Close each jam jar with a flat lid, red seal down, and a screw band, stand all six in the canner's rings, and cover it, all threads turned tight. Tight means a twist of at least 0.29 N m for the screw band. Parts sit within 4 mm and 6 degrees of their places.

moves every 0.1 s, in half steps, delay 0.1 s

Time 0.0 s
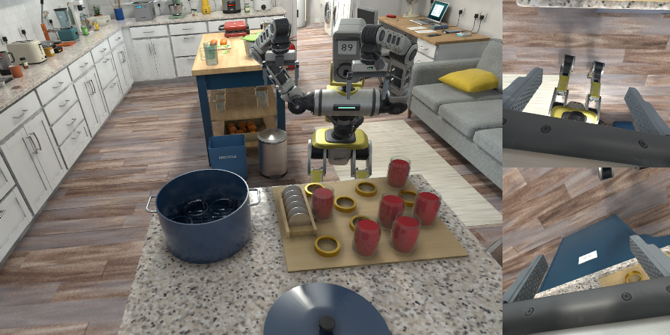C531 R518616588500600500599500485110e501595649 L592619549500600500401500515110e638592597

hold
R500496500 L500496500
R500488500e500488500 L500488500e500488500
R500478500e500476500 L500478500e500474500
R500468500e498466500 L500466500e502464500
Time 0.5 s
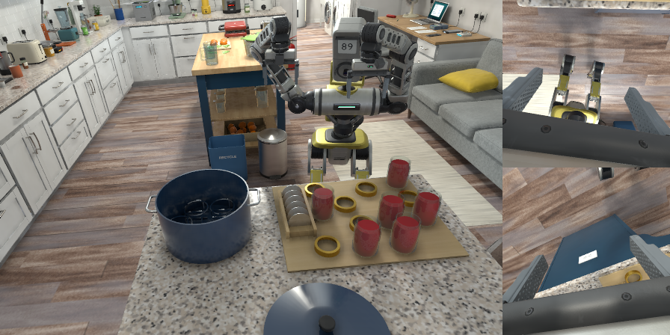C531 R518614588500600500599500485110e501594649 L592617549500600500401500515110e638591597

R500458500e500460500 L500458500e500460500
R500448500e504456497 L500450500e496460499
R500450500e504456497 L500450500e496462497
R500458500e502458500 L500456500e498460498
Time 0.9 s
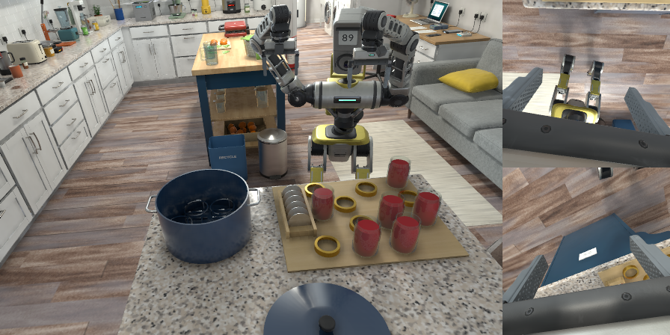C531 R518604588500600500599500485110e501585649 L592607549500600500401500515110e637582597

R500460500e500460500 L500460500e500458500
R500460500e500460500 L500460500e500458500
R500458500e500460500 L500460500e500460500
R500458500e502458500 L500458500e500460500
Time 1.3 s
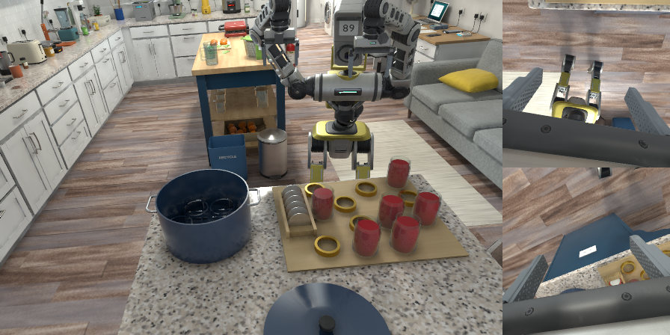C531 R518595588500600500599500485110e502576649 L592598549500600500401500515110e637574597

R500462500e498460500 L500462500e500460500
R500462500e498462500 L500462500e500460500
R500460500e500460500 L500460500e500460500
R500460500e500460500 L500460500e500460500
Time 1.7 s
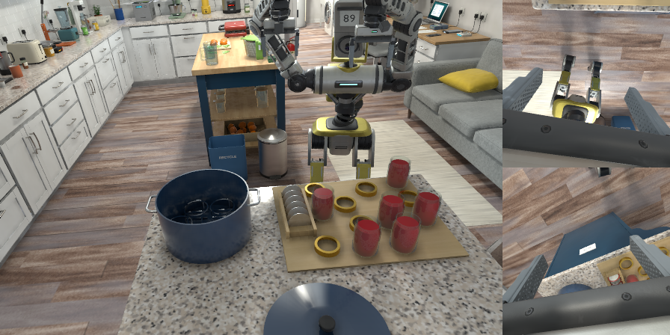C531 R518586588500600500599500485110e502567649 L592589549500600500401500515110e637565597

R500462500e498460500 L500462500e500460500
R500462500e498460500 L500462500e500460500
R500460500e500460500 L500460500e500460500
R500460500e500460500 L500460500e500460500
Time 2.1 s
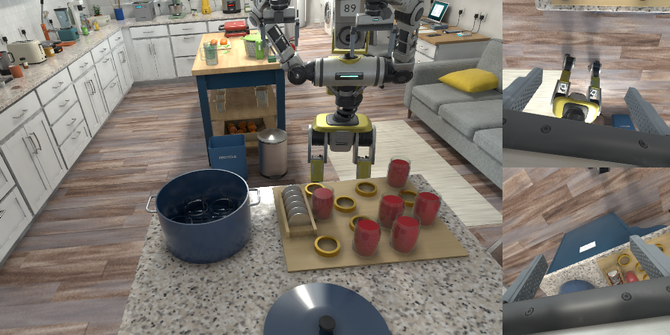C531 R518578588500600500599500485110e502559649 L592582549500600500401500515110e637556597

R500462500e500460500 L500462500e500460500
R500470500e496462503 L500468500e504458501
R500480500e495470505 L500480500e506464503
L500492500
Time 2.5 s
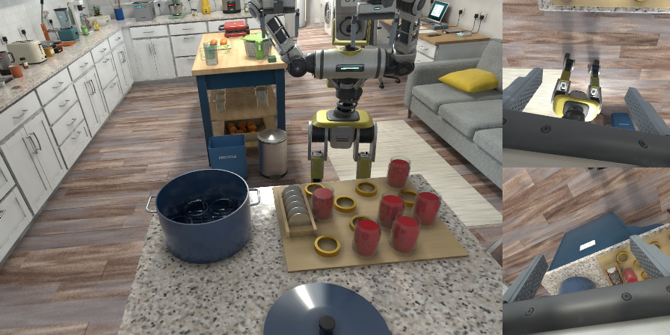C531 R518570588500600500599500485110e501550649 L592573549500600500401500515110e637547597

hold
R500498500
hold
hold
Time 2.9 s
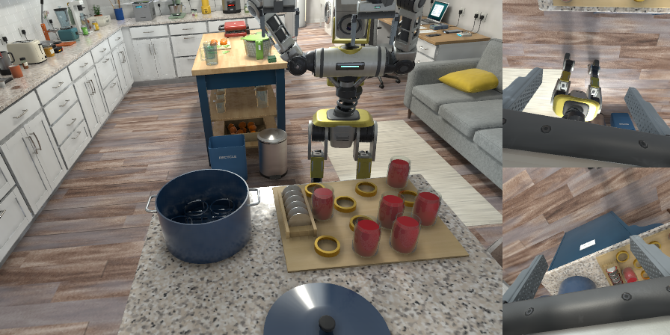C531 R518569588500600500599500485110e501548649 L592572549500600500401500515110e638545597

hold
B500500496
B500500487
B500500476
B500500467
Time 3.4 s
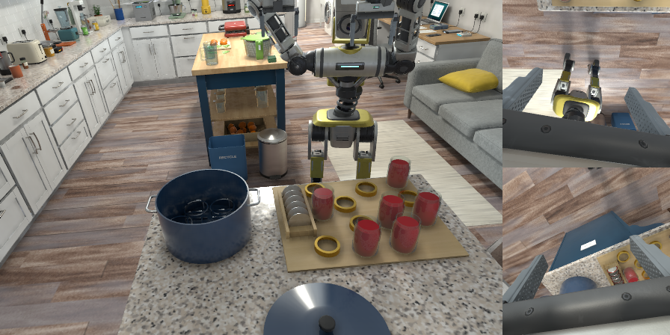C531 R517569589500600500599501483110e501548651 L590572549500600500401500517110e637545597

R498500502 L498498500 B500500458
L498498500 B500500449
B500500442
B500500436
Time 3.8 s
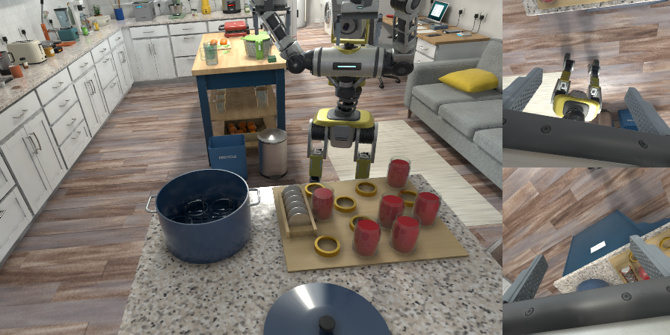C531 R511569598500600500596500473110e502548663 L579572550500600500404500527110e630545592

B500500430
B500500426
L498500502 B500500423
B500500421
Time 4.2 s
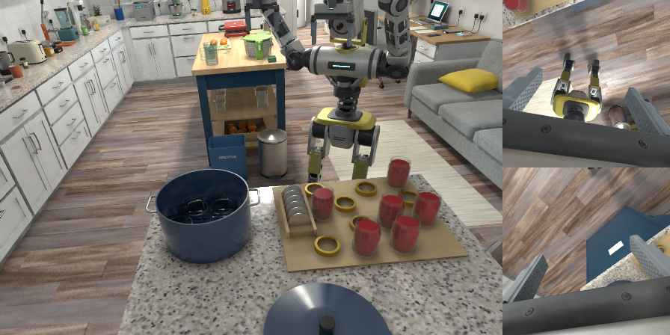C531 R502569620500600500587500451110e507548683 L557572558500600500412500548110e617545587

R500500502 B500500421
B500500422
B500500424
B500500427
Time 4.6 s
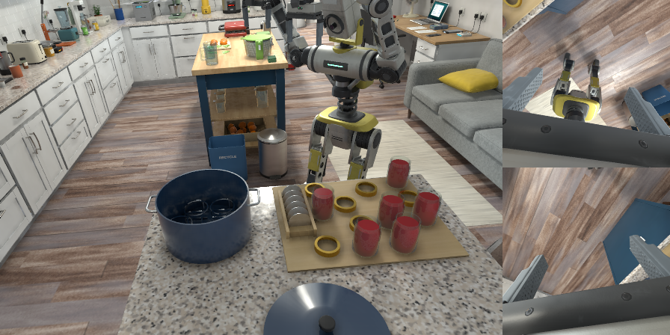C531 R497569644500600500573500432110e518548704 L536572571500600500427500568110e601545584

B500500432
B500500439
B500500446
R500498498 L502500498 B500500453
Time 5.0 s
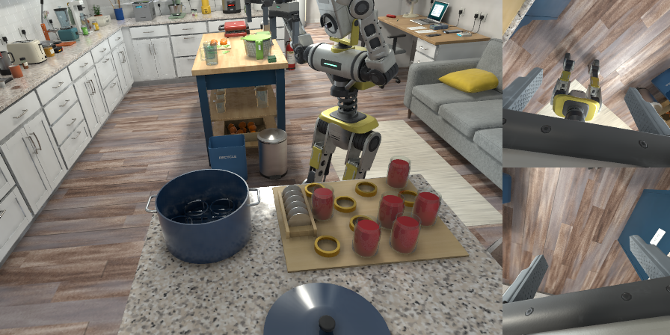C531 R498569666500600500557500418110e531548720 L520572586500600500443500582110e587545585

B500500461
R500500498 B500500471
L500500498 B500500481
R500500498 B500500491
